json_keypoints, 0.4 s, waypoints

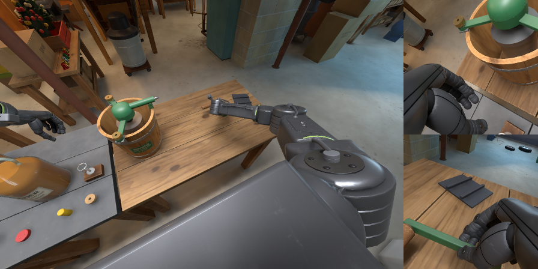R 592 -394 85, 46 1 -89, 1 -100 0, 4, tips 13 30 104, 20 46 105, 6 46 105, -9 35 48, -18 34 43. L 561 299 313, -22 8 -97, -88 42 23, 23, tips 13 -21 105, 18 -56 106, 4 -57 106, -11 -57 103, -23 -59 92. Base. Camera 118 -31 692, 50 -25 -83, -44 -90 0
{"right": {"points": [536.4, -394.7, 190.8, 592.1, -382.2, 84.6, 592.2, -406.0, 84.5], "thumb": [12.6, 29.9, 104.4], "index": [19.7, 46.1, 105.0], "middle": [5.9, 46.3, 105.5], "ring": [-8.6, 34.9, 47.9], "little": [-18.3, 34.1, 43.1]}, "left": {"points": [587.4, 289.6, 430.1, 542.4, 307.7, 318.3, 579.8, 289.8, 308.5], "thumb": [12.6, -21.5, 104.7], "index": [17.6, -56.4, 105.7], "middle": [3.7, -57.0, 105.9], "ring": [-10.5, -57.4, 102.5], "little": [-23.4, -58.7, 91.6]}, "base": [0.0, 0.0, 0.000]}

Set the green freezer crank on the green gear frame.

{"right": {"points": [536.2, -394.8, 193.2, 592.1, -384.0, 87.1, 592.2, -404.0, 87.0], "thumb": [18.1, 68.3, 80.6], "index": [15.7, 28.6, 95.8], "middle": [3.2, 27.2, 93.5], "ring": [-8.6, 35.9, 47.0], "little": [-17.8, 34.9, 43.2]}, "left": {"points": [587.4, 289.6, 430.0, 542.3, 307.7, 318.2, 579.7, 289.8, 308.4], "middle": [3.2, -56.8, 105.8], "ring": [-10.6, -58.1, 102.7], "little": [-23.6, -58.5, 91.7]}, "base": [0.0, 0.0, 0.001]}
